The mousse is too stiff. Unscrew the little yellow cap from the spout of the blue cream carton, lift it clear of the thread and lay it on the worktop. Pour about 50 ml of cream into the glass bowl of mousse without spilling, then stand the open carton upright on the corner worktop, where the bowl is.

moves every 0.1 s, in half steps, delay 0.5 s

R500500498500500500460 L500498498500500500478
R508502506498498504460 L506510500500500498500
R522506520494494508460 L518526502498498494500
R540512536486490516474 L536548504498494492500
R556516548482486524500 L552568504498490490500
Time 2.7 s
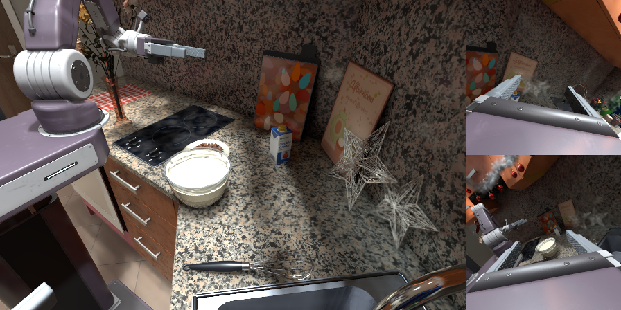C535 R446546286543507590586527457110e388499262 L471543442593507465467478408110e407484432

R556516548482486524500 L560580502500488494500
R546512536486490518500 L564584498502486500500
R526508518490494510500 L564584494506486504500
R510502504496498504500 L562584490508486508500
R502500498 L562584490512486514500
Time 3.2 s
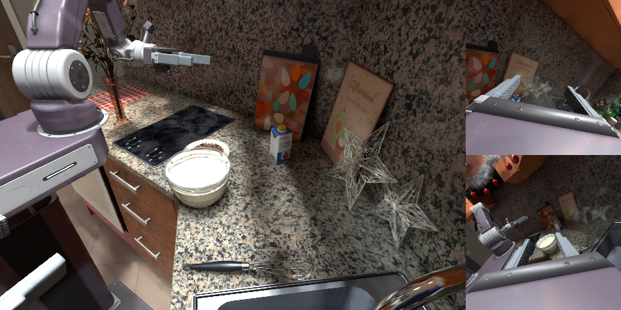C535 R452548291536516592586531460046e392499265 L476550442594502467468478408096e409489437

R500498498500500500500 L562586492514486518500
L564588494514488522500
L564588496514488524500
R498500498 L564588498516486526500
L562586498516484528500
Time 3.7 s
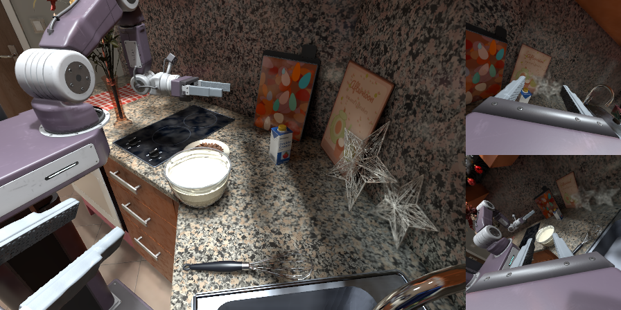C535 R460550298527528592585538463046e399500271 L495574441598506479480482404088e426507447

L562584498514482530500
L564584500514480530500
L554572498510482526500
L540552498506484520500
L524530500502488512500
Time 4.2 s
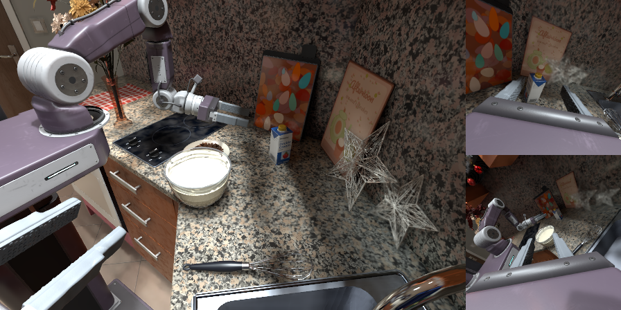C535 R461550298527529592585538463046e399501271 L512597440596527492494492401088e444515442

L510512500502492506500
L502502500
hold
R496498500
hold
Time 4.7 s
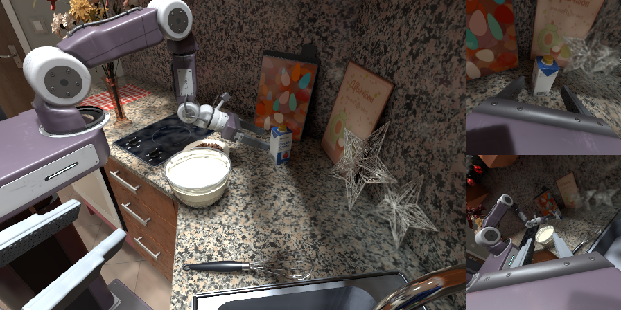C535 R461550298527529592585538463046e399500271 L525614439589545507508499400088e459520430

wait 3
R494498498 L494496500
L494494500
R494498500
hold
R496498500
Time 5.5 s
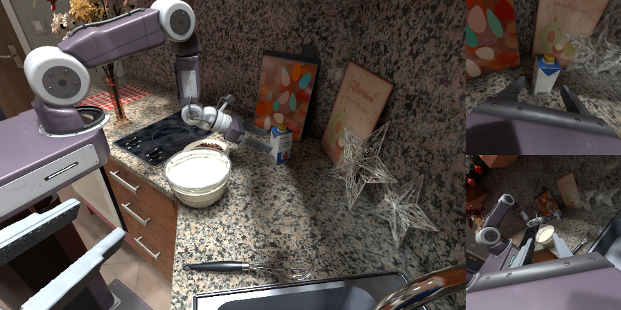C535 R461550298527529592585538463046e399500271 L526615439588546508509500400088e460520429

hold
L500500500
L508508500
L520518502
L538530504
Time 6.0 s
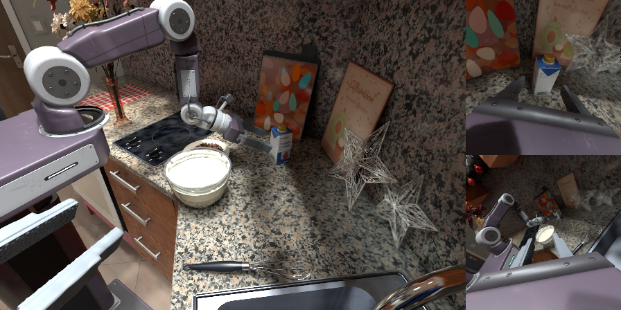C535 R460550298527529592585538463046e399500271 L525614439588546508509500400088e459519429

L552534504500500500495
L546528504
L532518502500500500495
L518508502500500500496
L508502500
L508498496
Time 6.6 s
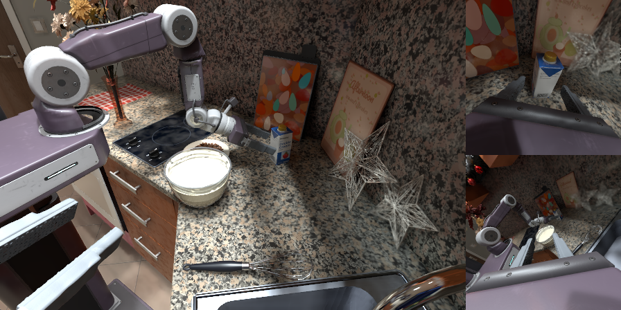C535 R460550298527529592585538463046e399500271 L532619440588546508509500400088e463526428

L512498492
L514498490
L514498488500500500495
L514496488
L512496490500500500495
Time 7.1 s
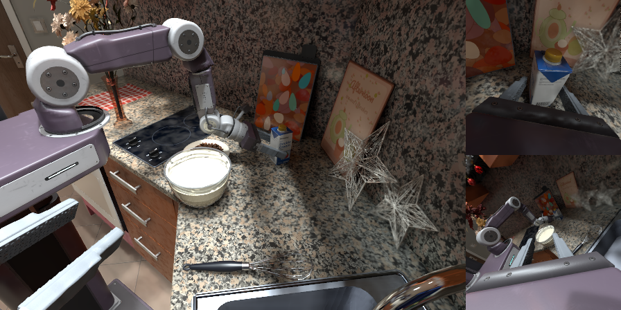C535 R460550298527529592585538463046e399500271 L539623441588546508509500400079e465530426

L506496492
L500498496500500500495
hold
L496498500500500500495
hold
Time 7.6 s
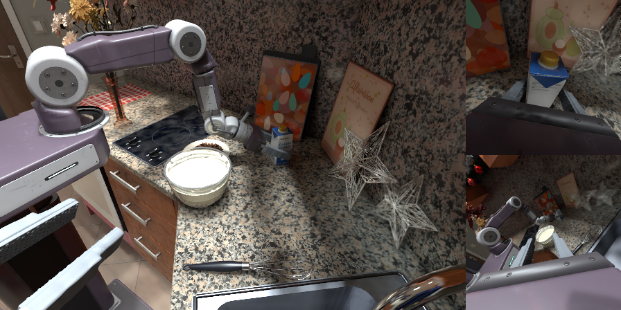C535 R460550298527529592585538463046e399500271 L543623438588546508509500400069e467531423

L498496500500500498495
hold
L498496500500500500495
hold
L498496498500500500495
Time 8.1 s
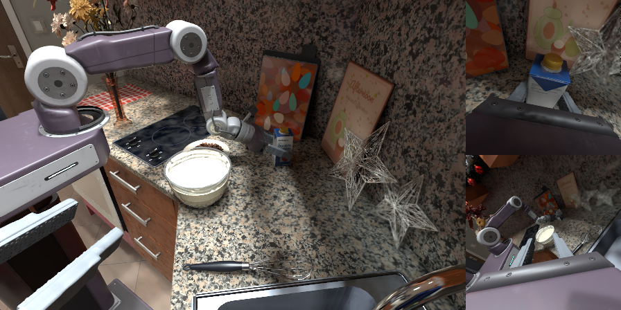C535 R460550298527529592585538463046e399500271 L544623437588547508509500400060e467531422

R504500504496500502500 L496490496500500498504
R516504510490502504500 L496480492502502498500
R534508522480504508500 L494468478502508498500
R550510534472508512500 L492456460504514496500
R562510542468512514500 L486450440506522496500
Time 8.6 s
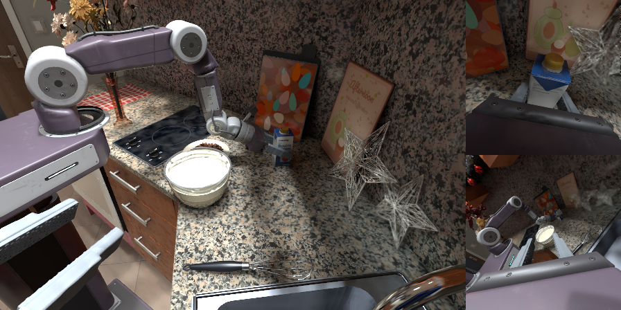C535 R460550298527529592585538463046e399500271 L544623437588547508509500400055e467531422

R564510548466514514500 L483448420508528494500
R564510552466514514500 L479450406508534492500
R562508556466516512500 L477452400508536492500
R560510562466518512500 L475456400508536492500
R556510570468518510500 L473458402510536492500
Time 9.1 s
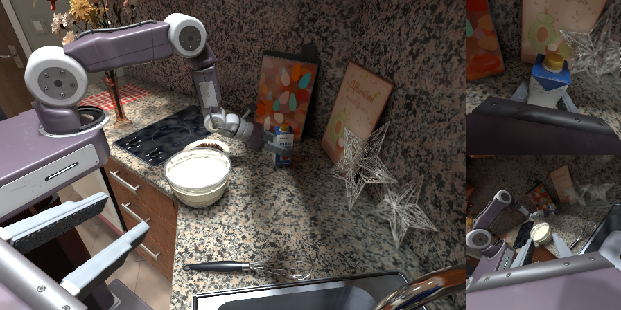C535 R469552304527544585581538455046e401497279 L543617431589545503502502400055e467524421

R551512576468520510500 L469462402510536492500
R543516582466520510500 L469464400508536492500
R535520582466520508500 L467466400508536492500
R527524578466520506500 L465466400508536490500
R518524570468520504500 L461468402510536492500
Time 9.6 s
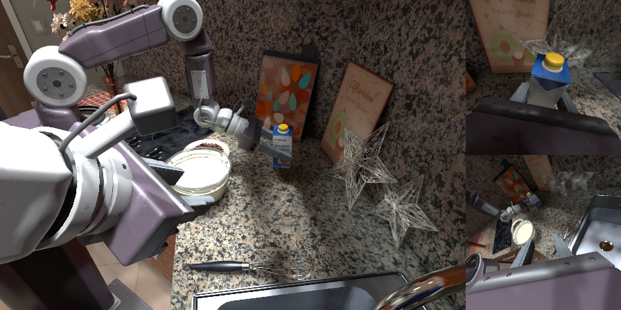C535 R486556318529571564569531435046e407495294 L538606408589540481474510404055e466514415

R512522560468522502500 L457472400510536492500
R506516546472520500500 L453474400508536492500
R502510530478514498500 L451476400508536492500
R500506516486510498500 L447476402508536492500
R498502506492506498500 L443480404510536492500
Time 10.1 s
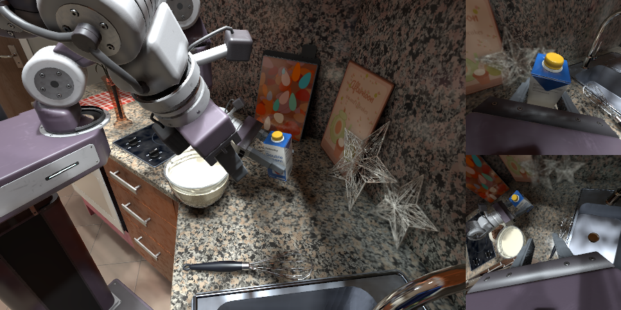C535 R496561339531588535554514417046e412499313 L530598383582537457448521417055e466508408

L447484416508530494500
L458488438506522494500
L470492460502514496500
L482496480500508498500
L492498494500504500500
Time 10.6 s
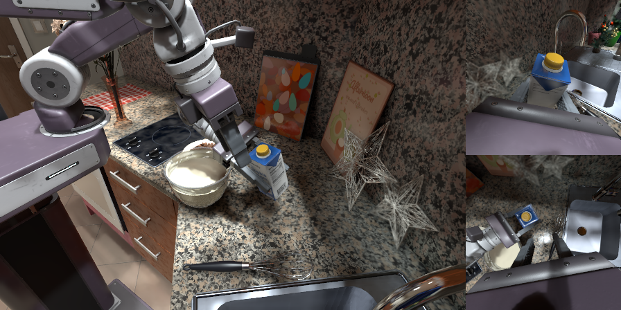C535 R499565348534593513543497410046e413504324 L519592358568537437427531439055e466503398

hold
L496496500
L496496498
hold
hold
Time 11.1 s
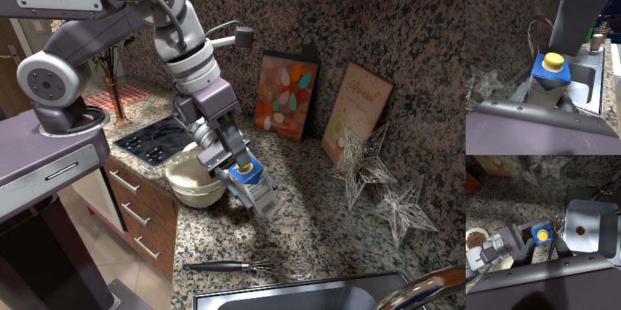C535 R499565348534593512542496409046e413504324 L511590346560537429420535451055e466501394

hold
R502510502
R506522502
R506528502
R506524502500500500492
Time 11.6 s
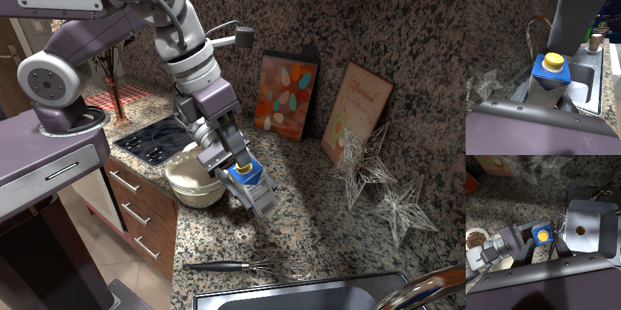C535 R499565348534593512542496409046e413504324 L511590346559538429420535452055e466501394

R504516502
R500508502
hold
hold
R496498498500500498491
